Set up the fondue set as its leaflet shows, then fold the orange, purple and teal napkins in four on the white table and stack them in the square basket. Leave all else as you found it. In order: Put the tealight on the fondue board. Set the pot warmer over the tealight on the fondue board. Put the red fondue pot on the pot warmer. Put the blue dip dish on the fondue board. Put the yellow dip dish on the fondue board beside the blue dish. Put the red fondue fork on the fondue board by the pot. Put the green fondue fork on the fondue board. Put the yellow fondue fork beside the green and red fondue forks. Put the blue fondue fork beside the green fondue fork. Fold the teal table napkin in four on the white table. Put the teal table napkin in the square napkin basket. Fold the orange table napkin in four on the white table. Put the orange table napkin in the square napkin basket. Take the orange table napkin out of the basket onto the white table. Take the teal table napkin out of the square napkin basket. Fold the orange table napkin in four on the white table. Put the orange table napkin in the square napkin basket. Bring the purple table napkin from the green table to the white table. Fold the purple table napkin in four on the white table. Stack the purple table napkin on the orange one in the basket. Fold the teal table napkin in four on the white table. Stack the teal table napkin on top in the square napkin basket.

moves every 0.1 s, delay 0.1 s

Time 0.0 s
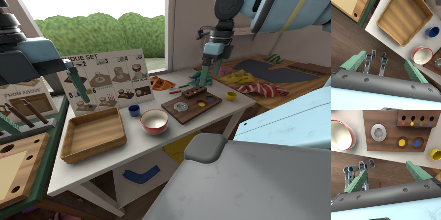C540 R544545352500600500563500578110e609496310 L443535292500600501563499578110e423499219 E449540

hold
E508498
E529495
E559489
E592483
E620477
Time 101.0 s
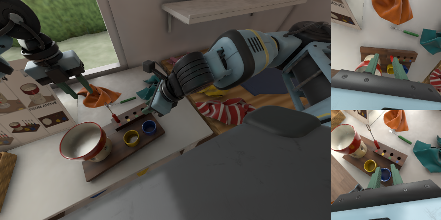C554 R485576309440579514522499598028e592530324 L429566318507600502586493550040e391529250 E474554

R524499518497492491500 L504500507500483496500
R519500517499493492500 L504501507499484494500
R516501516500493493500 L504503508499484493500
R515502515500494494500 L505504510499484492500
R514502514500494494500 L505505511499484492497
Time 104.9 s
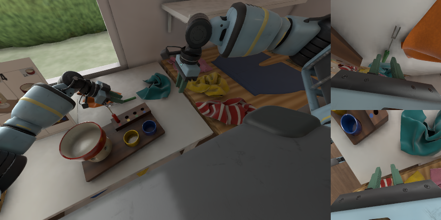C554 R516581338485599496473500596028e599526321 L442609348558576528457501590028e404562256 E474554

L500509500
L500504500
hold
hold
L500503500499500500494
L500501500
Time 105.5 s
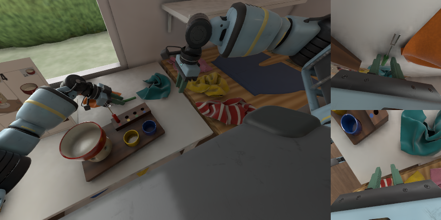C554 R516581338485599496473500596028e599526321 L442611348559576528457500590028e405564256 E474554

hold
hold
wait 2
L501501499500500500493
hold
L501501499499500500494
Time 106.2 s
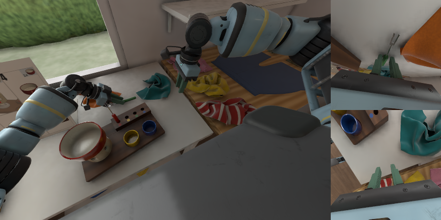C554 R516581338485599496473500596028e599526321 L442611348558576528456500590015e405563256 E474554

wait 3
L500501500500500500495
hold
hold
L500490500
L500478500500500501500
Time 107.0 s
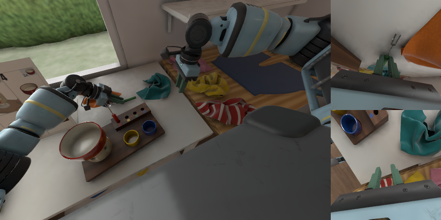C554 R516581338485599496473500596028e599526321 L442611348559576528456500590014e405563256 E474554

L500465500500501502500e491480501
L502460500500502502500e493476503
L507458501501503504500
L513459501502505506500
L519462502503506507500
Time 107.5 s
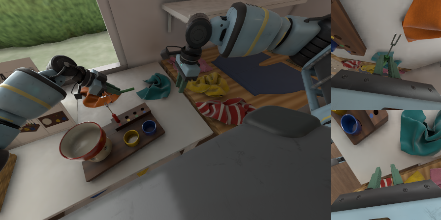C554 R516581338485599496473500596028e599526321 L443594348556578527458498591014e402554257 E474554

L523465502503506508500
L525469499503507509500
L523472496503508511500
L518479494504509512500
L513485493504509513500
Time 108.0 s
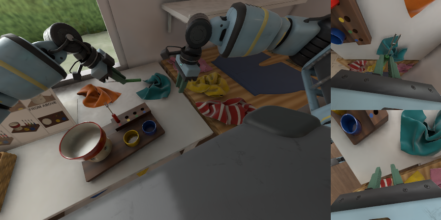C554 R516581338485599496473500596028e599526321 L456574347544586525473486595014e406541261 E474554

L510489493504510513500
L510489493505510514500
L510491493504510514500
L509491493504510514500
L509492493504510514500
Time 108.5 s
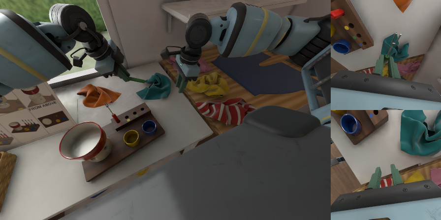C554 R516581338485599496473500596028e599526321 L462569344526593526496474596014e409533263 E474554

L508492493505510514500
L508494493505511514500
L508494494504511514500
L507496494504510514500
L506497494504510513500
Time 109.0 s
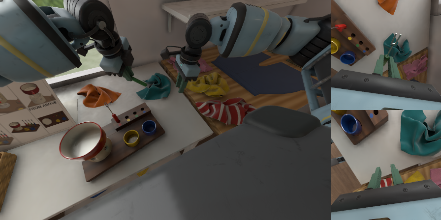C554 R516581338485599496473500596028e599526321 L466565340507595531523468592014e413525265 E474554

L505498494504510513500
L505499494505510514500
L504500492505510514500
L503501490504510514500
L501501489504510514500
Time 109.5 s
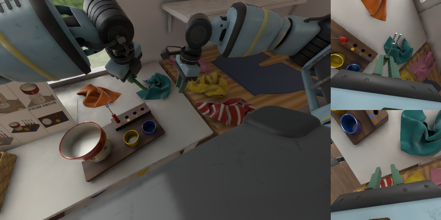C554 R516581338485599496473500596028e599526321 L469564336489591539547470583014e416520265 E474554

L500502488504510514500
L499503487504510513500
L498504486504510513500
L497505486505510514500
L496505486505510514500
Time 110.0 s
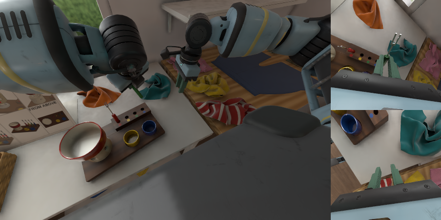C554 R516581338485599496473500596028e599526321 L469566330476584549567478571014e416515264 E474554

L496506487504510514500
L495507488504510514500
L495509489504510514500
L494510490504509513500
L494517492503508510500
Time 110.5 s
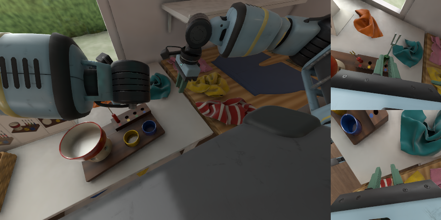C554 R516581338485599496473500596028e599526321 L466570323465570562584494554014e415512263 E474554

L494524494502506507500
L495524497501503504500
L497519498
L498510499
hold
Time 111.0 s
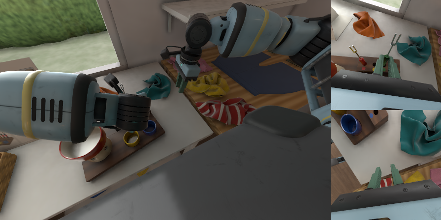C554 R516581338485599496473500596028e599526321 L463580321463565567588501548014e415516264 E474554

L500500500
hold
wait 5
L501502502
L502505504
L502506504
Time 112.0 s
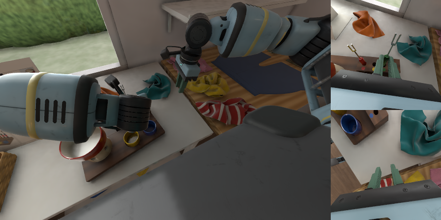C554 R516581338485599496473500596028e599526321 L464581321463565567588500548014e415517264 E474554

L502505504
hold
hold
hold
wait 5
L500503500
